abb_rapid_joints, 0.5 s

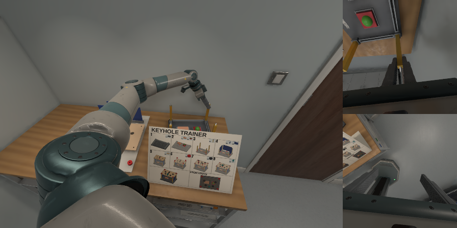R joints 130 47 -99 116 -57 97 -112, 467 -233 502, 0 0 -100, 0 -100 0, 128. L joints 66 52 -65 67 -86 60 144, 782 424 167, 41 -38 -83, 68 73 0, 15. Torso joints 840. Base. Head 47 41. Camera 113 63 723, 51 56 -66, 74 -68 0
T_ROB_R: MoveAbsJ [130.1,47.5,-99.0,115.9,-56.8,96.9,-111.6], vmax, fine, tool0;
T_ROB_R: g_MoveTo 128.0;
T_ROB_L: MoveAbsJ [65.9,52.2,-65.5,67.2,-86.2,60.2,143.7], vmax, fine, tool0;
T_ROB_L: g_MoveTo 15.2;
Set_torso [839.7];
Set_base [0.0,0.0,0.0];
Set_head [47.4,41.0];

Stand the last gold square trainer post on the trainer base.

T_ROB_L: MoveAbsJ [64.5,51.7,-65.5,66.2,-86.1,58.9,142.6], vmax, fine, tool0;
T_ROB_L: g_MoveTo 0.0;
